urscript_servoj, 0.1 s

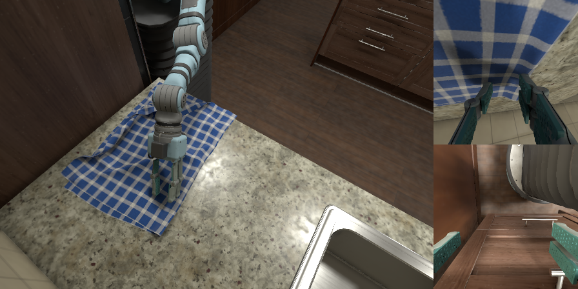R joints -16 13 125 13 -108 8, 223 -253 737, 0 0 -100, 0 100 0, 120. L joints 59 31 38 13 -57 -11, 622 546 941, 60 32 -73, -29 94 18, 39. Torso joints 331. Camera 747 768 1527, -46 -28 -85, -57 82 3
servoj([-0.2766, 0.2296, 2.1852, 0.2329, -1.8932, 0.1388]) # right
rq_move(0) # right
servoj([1.0304, 0.5481, 0.6589, 0.2276, -1.0025, -0.1960]) # left
rq_move(171) # left
set_torso([0.331])

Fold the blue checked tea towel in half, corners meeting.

servoj([1.0283, 0.5422, 0.6383, 0.2256, -0.9789, -0.1955]) # left
